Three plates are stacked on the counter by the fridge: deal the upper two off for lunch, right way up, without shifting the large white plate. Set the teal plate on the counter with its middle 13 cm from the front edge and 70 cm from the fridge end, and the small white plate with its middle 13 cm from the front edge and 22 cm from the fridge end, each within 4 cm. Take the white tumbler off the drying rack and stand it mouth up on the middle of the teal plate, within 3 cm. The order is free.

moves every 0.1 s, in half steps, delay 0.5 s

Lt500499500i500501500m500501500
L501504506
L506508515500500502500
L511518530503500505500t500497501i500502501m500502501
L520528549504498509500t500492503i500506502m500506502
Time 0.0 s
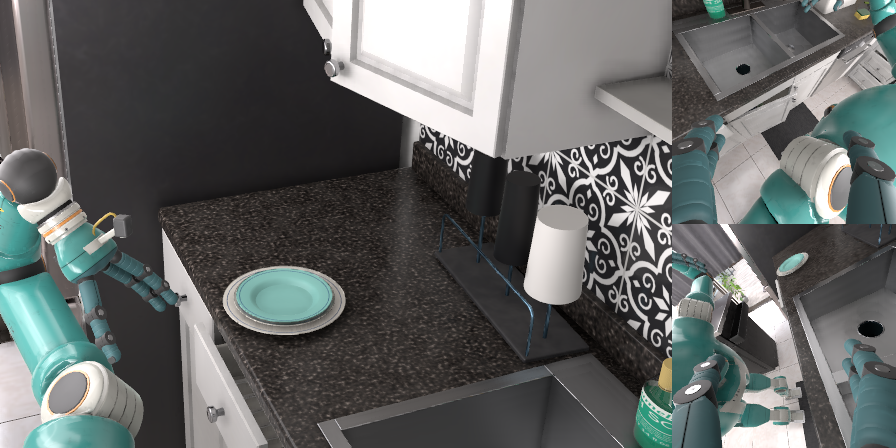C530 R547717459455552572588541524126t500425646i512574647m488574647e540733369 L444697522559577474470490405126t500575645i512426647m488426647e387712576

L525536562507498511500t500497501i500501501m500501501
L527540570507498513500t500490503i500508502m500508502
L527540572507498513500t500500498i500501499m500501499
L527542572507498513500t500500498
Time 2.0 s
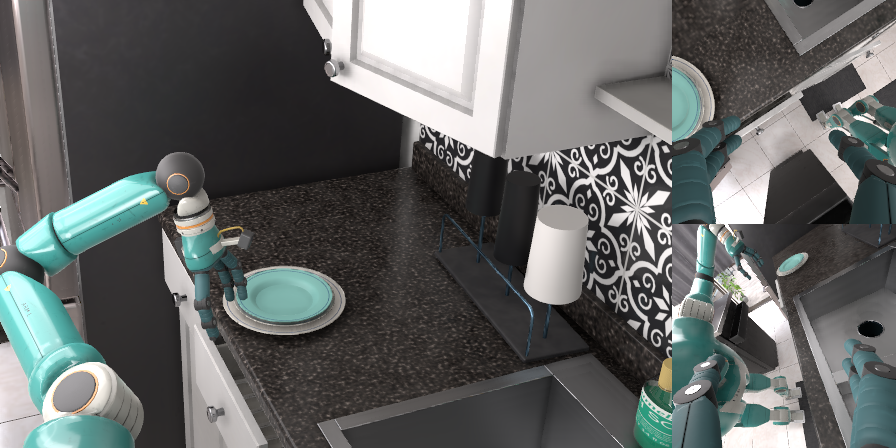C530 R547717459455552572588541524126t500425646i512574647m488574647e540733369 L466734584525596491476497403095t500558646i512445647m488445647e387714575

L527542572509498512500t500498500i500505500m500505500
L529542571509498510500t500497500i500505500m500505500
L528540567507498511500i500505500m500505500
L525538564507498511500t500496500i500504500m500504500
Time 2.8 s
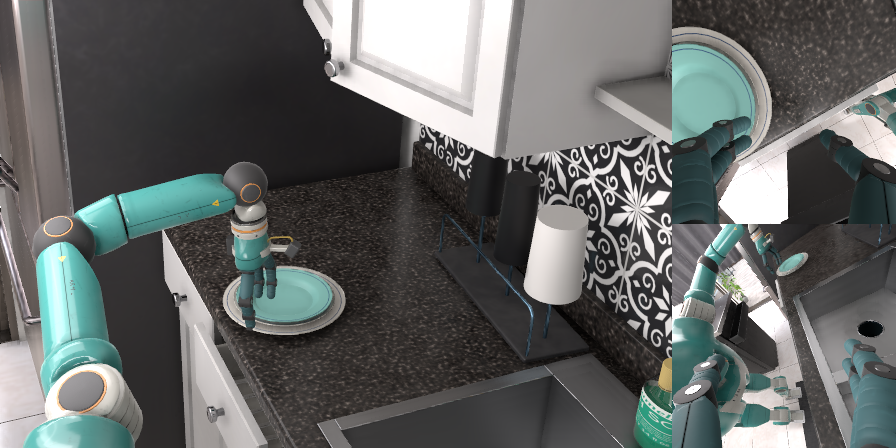C530 R547717459455552572588541524126t500425646i512574647m488574647e540733369 L478752615507600500479501402073t500548646i512457647m488457647e406705583

Lt500498500i500499500m500499500
Li500498500m500498500
hold
L500502500
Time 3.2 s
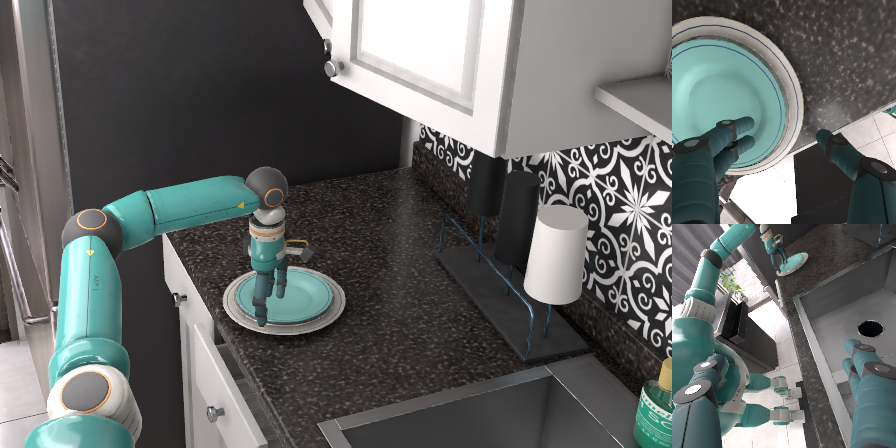C530 R547717459455552572588541524126t500425646i512574647m488574647e540733369 L481758625501600503479503402067t500544646i512460647m488460647e416703585

L502506500
L504510499
L504512499
L504512499
L504512499
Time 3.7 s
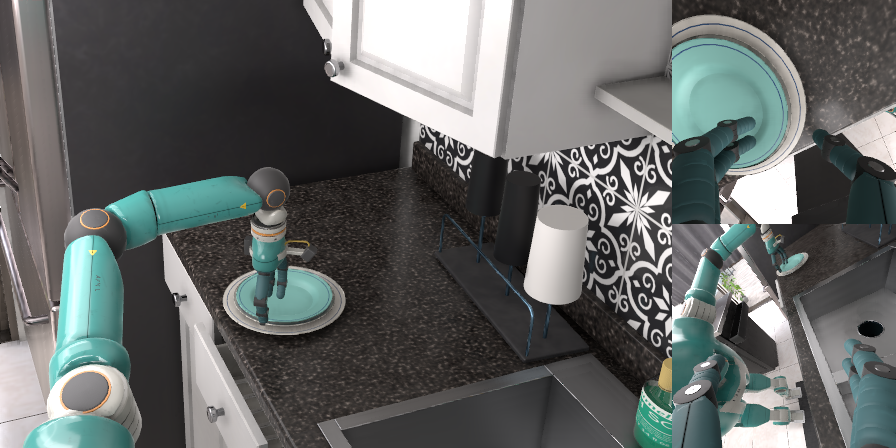C530 R547717459455552572588541524126t500425646i512574647m488574647e540733369 L481758625500600504479503402062t500541646i512461646m488461646e417702585

L504512499
L504512499
L502510501
L502510500
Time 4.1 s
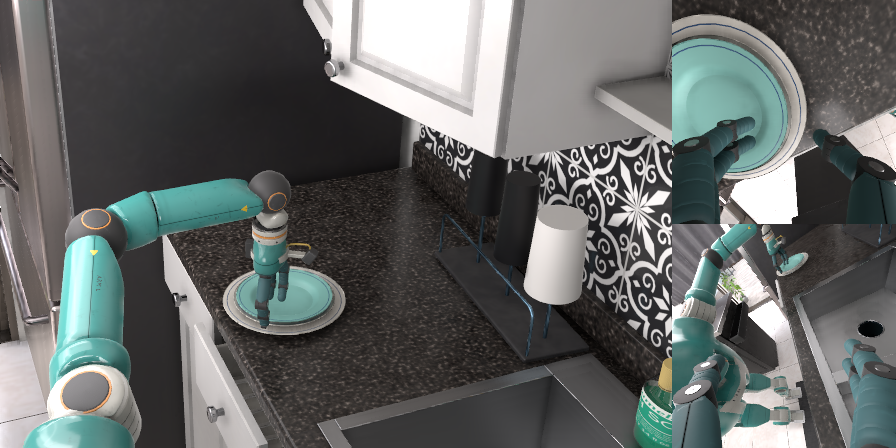C530 R547717459455552572588541524126t500425646i512574647m488574647e540733369 L482760625500600504479503402063t500541646i512461646m488461646e418703585

L502510500
L502512500
L500512500
L500510500
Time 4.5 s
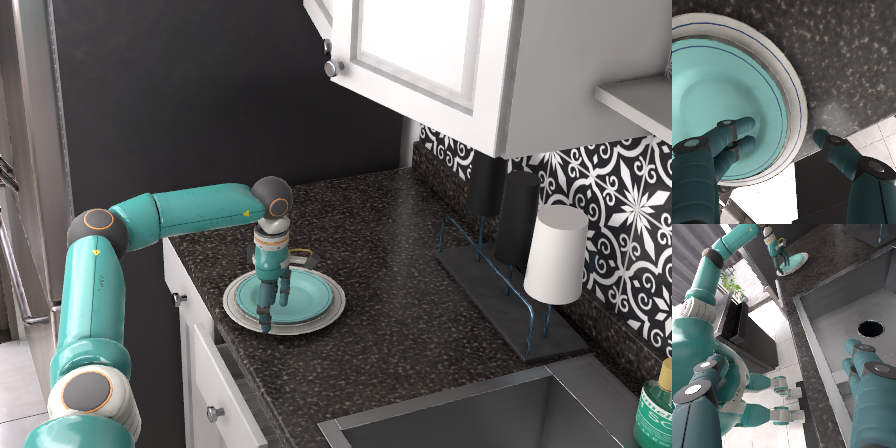C530 R547717459455552572588541524126t500425646i512574647m488574647e540733369 L483762625500600503479503402063t500541646i512461646m488461646e418703585

L498510500
L500512500
L500512500
L500500500
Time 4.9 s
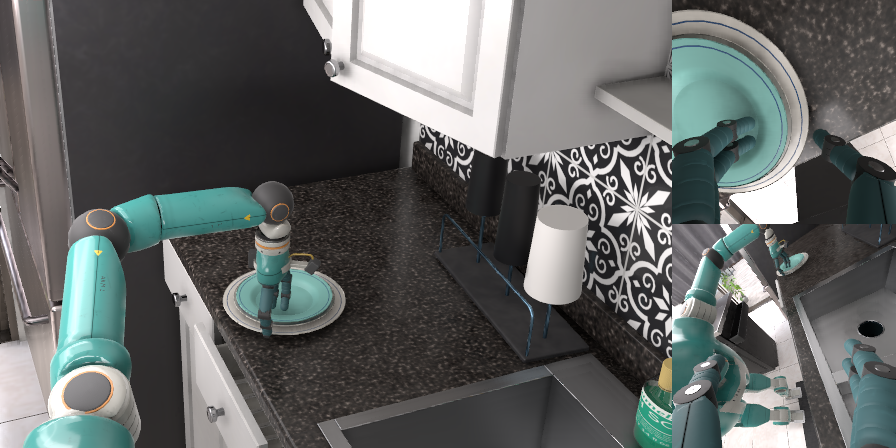C530 R547717459455552572588541524126t500425646i512574647m488574647e540733369 L483765625500600504479503402063t500541646i512461646m488461646e419703585

hold
hold
hold
hold
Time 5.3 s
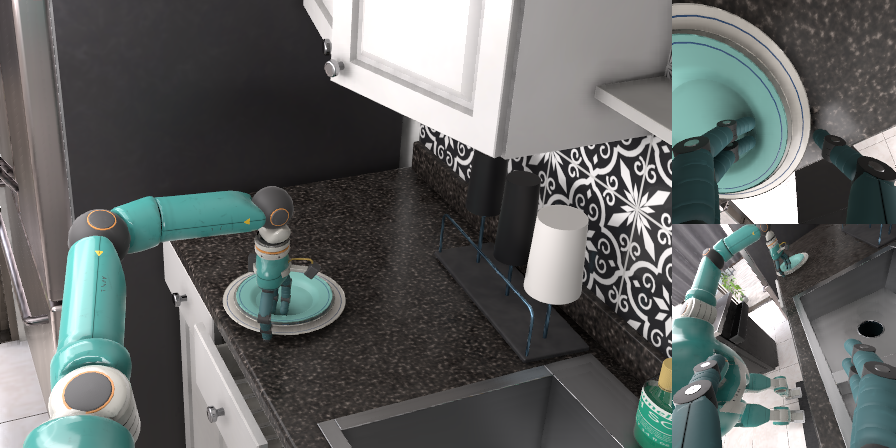C530 R547717459455552572588541524126t500425646i512574647m488574647e540733369 L483767625500600504480504402063t500541646i512461646m488461646e418703585

hold
L500500500501500498500t500499500i500501500m500501500
L500500500503500497500t500497500i500504500m500504500
L500500502t500494499
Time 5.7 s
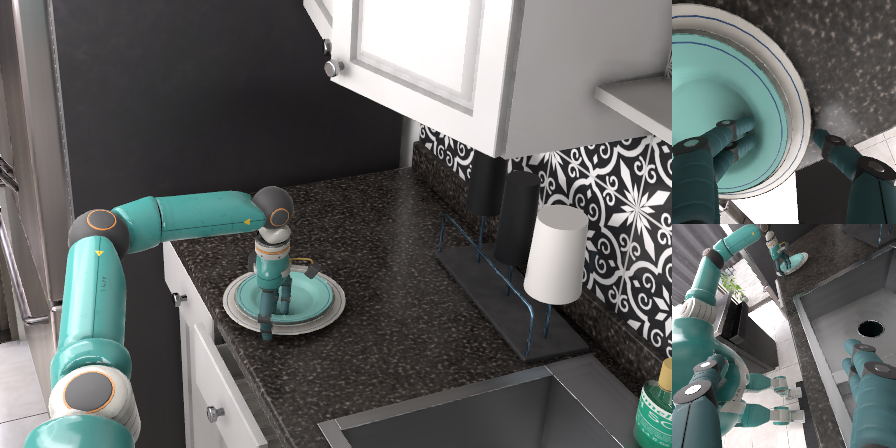C530 R547717459455552572588541524126t500425646i512574647m488574647e540733369 L483766625500600504479504402063t500541646i512460646m488460646e418703585

L500500502502500500500t500487498i500509499m500509499
L500500500502500500500t500480496i500515498m500515498
L500500500504500499500t500502501i500504501m500504501
L500500498t500502501i500499501m500500501
L499500494502500500500t500503502i500498501m500498501
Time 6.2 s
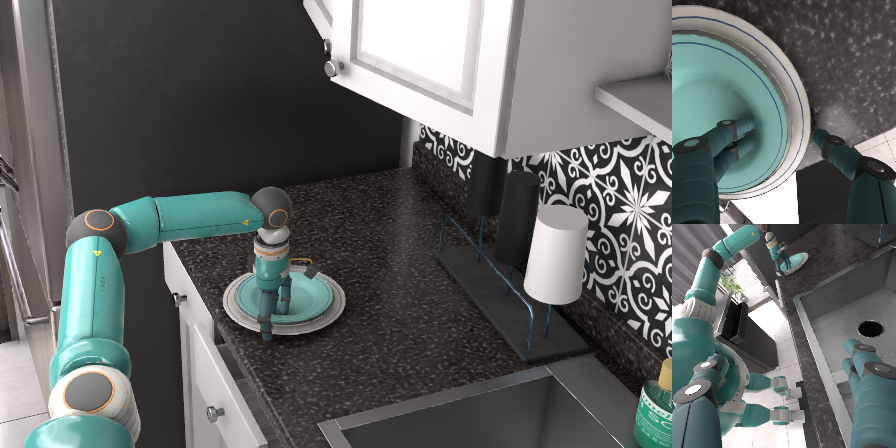C530 R547717459455552572588541524126t500425646i512574647m488574647e540733369 L483767625501600505480505402061t500540646i512461646m488461646e418703585

L499500494502500500500i500501500m500501500
L499500496504500499500t500497500i500504500m500501500
L499500494i500502500m500503500
L499500494502500500500t500496499i500503499m500504499
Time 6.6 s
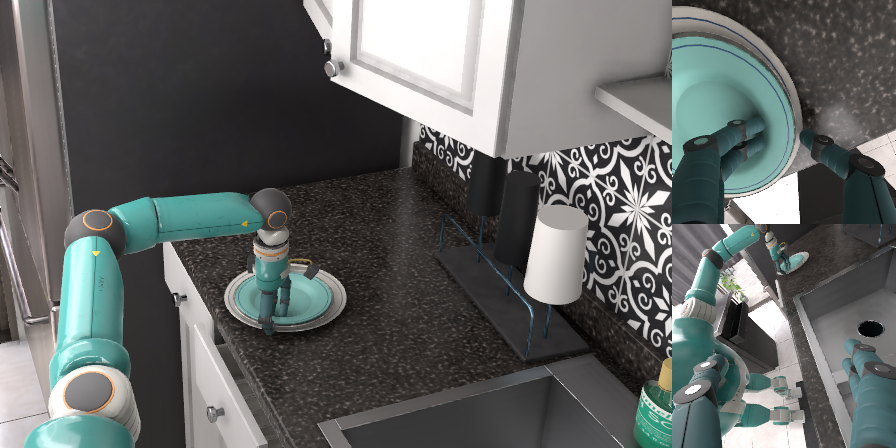C530 R547717459455552572588541524126t500425646i512574647m488574647e540733369 L483767625502600507480507402036t500526644i512472645m488472646e417703585

L499500494504500499500t500495499i500504499m500505499
L499500496506500499500t500495499i500505499m500505499
L499500496506500499500
L499500496506500499500t500497500i500503500m500504500
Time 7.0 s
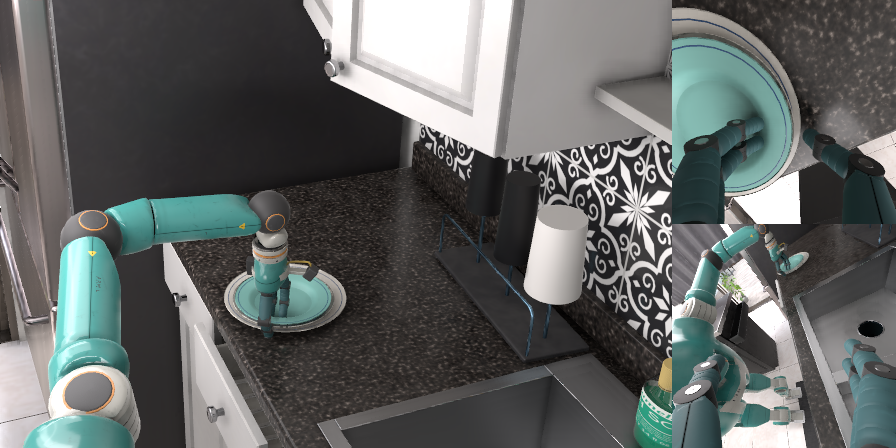C530 R547717459455552572588541524126t500425646i512574647m488574647e540733369 L483767624502600509480509403041t500529645i512471646m488470647e415703585

L499500496506500499500t500497500i500503500
L499498496508500498500i500503500
L499498496508500498500t500496499i500504500m500504500
L499500496508500498500t500496499
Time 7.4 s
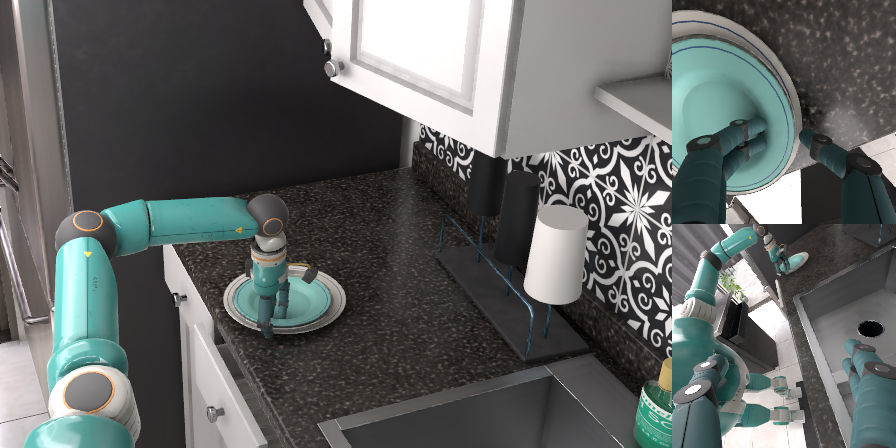C530 R547717459455552572588541524126t500425646i512574647m488574647e540733369 L483766623503599512480512403033t500525645i512474646m488474646e414703585

L499500496508500500500t500496499m500504500
L499500494508500500500t500496499i500503499m500504499
L499500496510500498500i500504499
L499500496510500498500m500504499
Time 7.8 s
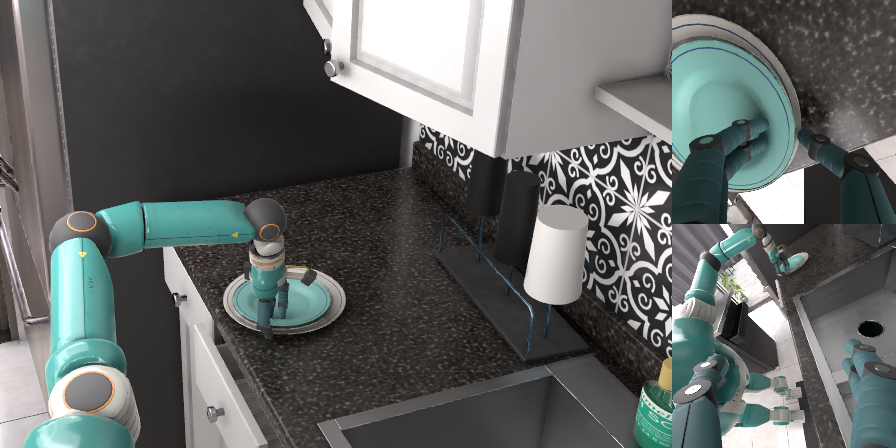C530 R547717459455552572588541524126t500425646i512574647m488574647e540733369 L483766623504598517480518404030t500523645i512476646m488476646e411703584

L499498496510500498500
L499498496510500498500t500496500i500502500
L499500496512500497500i500502500
L499500494512500497500t500497499i500502500
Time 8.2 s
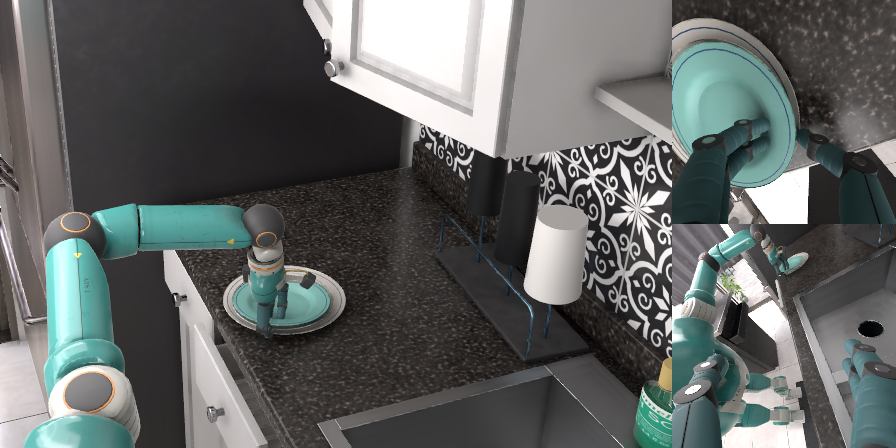C530 R547717459455552572588541524126t500425646i512574647m488574647e540733369 L483766622505597523480524405027t500521645i512478646m488478646e409703584

L499498494512500497500t500496499i500504500m500503500
L499498496512500497500t500497499m500504499
L499498496512500497500
L497498497512500497500t500497499i500503499
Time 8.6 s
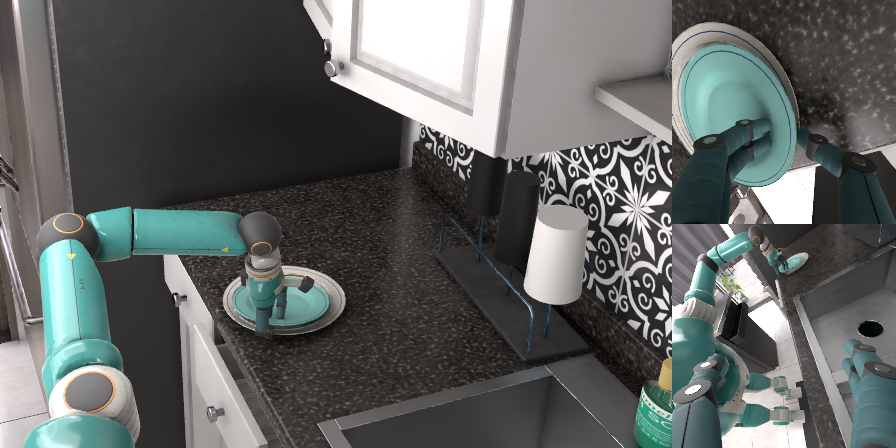C530 R547717459455552572588541524126t500425646i512574647m488574647e540733369 L482765621507595531480531407024t500520644i512479646m488479646e407704583

L499500496512500499500m500502500
L499500494512500499500t500498500
L499498494512500497500
L499496494512500497500t500498500i500502500m500502500
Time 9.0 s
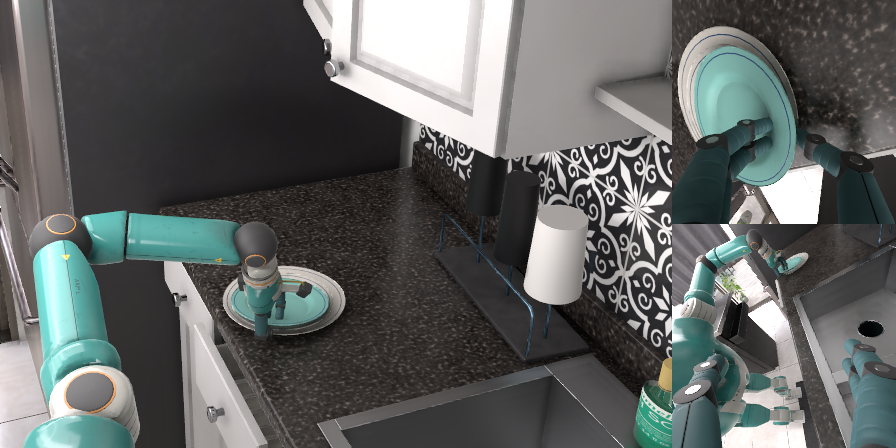C530 R547717459455552572588541524126t500425646i512574647m488574647e540733369 L482765620509592539481540410020t500518644i512481646m488481646e404704582

L499496494510500498500t500497500i500503500m500503500
L499498494510500498500t500497499i500504499m500503499
L499498494510500498500t500501502i500500501m500500501
L499498494508500498500t500499502i500502501m500502501
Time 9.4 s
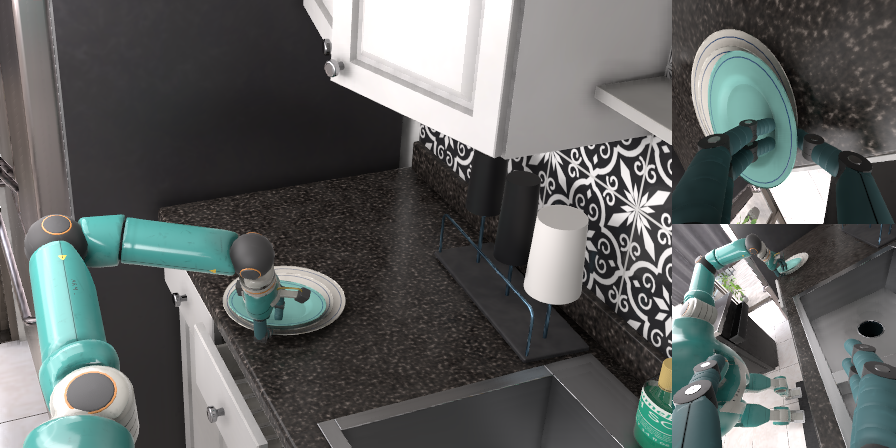C530 R547717459455552572588541524126t500425646i512574647m488574647e540733369 L482765619510587547482548414015t500516644i512483645m488484645e403704582

L499496494508500498500
L499496494508500498500t500496501i500504501m500503501
L499496496508500498500t500495500i500505500m500504500
L499496496508500498500t500495500i500505500m500505500
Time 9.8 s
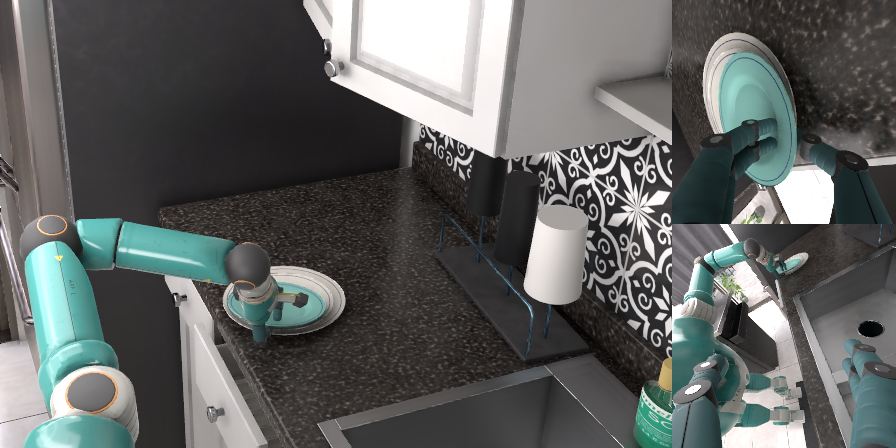C530 R547717459455552572588541524126t500425646i512574647m488574647e540733369 L482764618512583554483556419010t500513644i512486645m488486645e401703581

L499496496510500498500t500495500i500506500m500505500e498508500
L501494496510500498500t500495498i500504498m500503499
L499496496508500498500t500487493i500511495m500509496
L499498496506500501500t500479487i500516491m500515492
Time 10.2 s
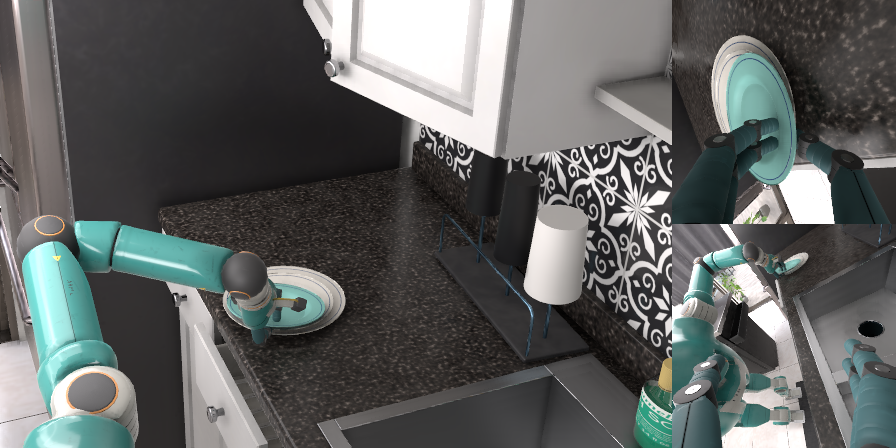C530 R547717459455552572588541524126t500425646i512574647m488574647e540733369 L481763617513579559484561422007t500512646i512487647m488487646e400703580

Lt500478487i500518491m500517491
Li500518491m500517491
Lm500517492
hold
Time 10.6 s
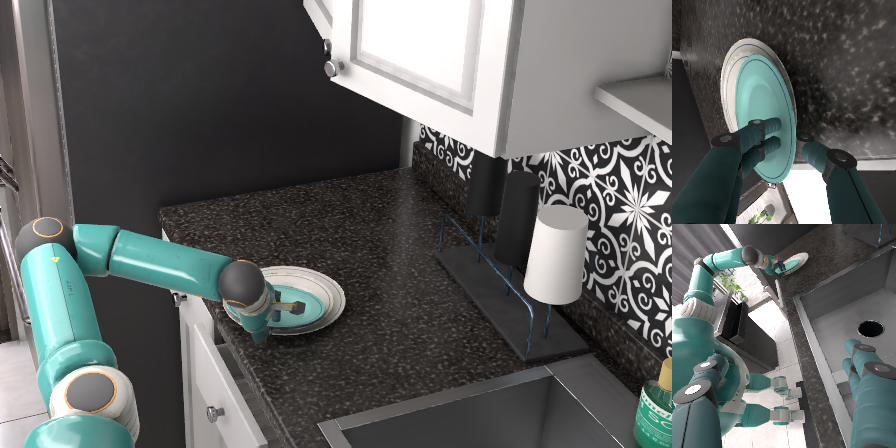C530 R547717459455552572588541524126t500425646i512574647m488574647e540733369 L481762616514575565485566427001t500508646i512490648m488490647e400704580

L500498502
L500492502504500499500
L501482504506500499500
L500466508508500498500
